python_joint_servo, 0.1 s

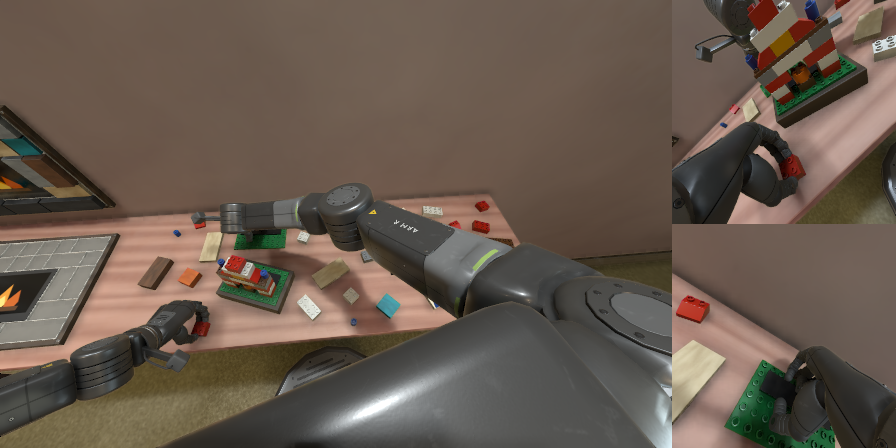R joints 65 -11 -101 40 -141 59 -86, 572 81 9, 0 9 -100, 95 -32 -3, 16, tips 17 25 107, 17 67 108, 6 45 63, -10 43 56, -22 41 51. L joints 70 70 -123 124 4 -35 78, 314 252 25, 0 0 -100, -90 43 1, 26, tips 15 -25 124, 24 -67 125, 6 -66 125, -10 -43 56, -22 -42 51. Torso joints 381. Base. Head -20 54. Camera 61 -22 664, 55 -20 -81, -34 -94 0
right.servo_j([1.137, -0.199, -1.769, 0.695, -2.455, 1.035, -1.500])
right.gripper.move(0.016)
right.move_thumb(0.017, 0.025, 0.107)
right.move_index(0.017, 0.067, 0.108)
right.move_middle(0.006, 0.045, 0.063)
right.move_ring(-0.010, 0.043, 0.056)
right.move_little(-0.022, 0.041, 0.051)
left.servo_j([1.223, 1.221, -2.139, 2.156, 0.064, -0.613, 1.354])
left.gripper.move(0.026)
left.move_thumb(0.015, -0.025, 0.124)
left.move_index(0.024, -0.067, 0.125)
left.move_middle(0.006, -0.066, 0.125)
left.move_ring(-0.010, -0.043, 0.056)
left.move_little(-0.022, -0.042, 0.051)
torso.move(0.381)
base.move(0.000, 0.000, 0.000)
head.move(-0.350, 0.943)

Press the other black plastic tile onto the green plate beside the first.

right.servo_j([1.138, -0.198, -1.769, 0.700, -2.454, 1.039, -1.499])
right.gripper.move(0.017)
right.move_thumb(0.017, 0.024, 0.107)
right.move_index(0.018, 0.068, 0.108)
right.move_little(-0.021, 0.041, 0.052)
left.servo_j([1.219, 1.221, -2.137, 2.154, 0.059, -0.611, 1.358])
left.gripper.move(0.011)
left.move_thumb(0.018, -0.046, 0.118)
left.move_index(0.023, -0.057, 0.122)
left.move_middle(0.006, -0.057, 0.122)
left.move_ring(-0.011, -0.043, 0.056)
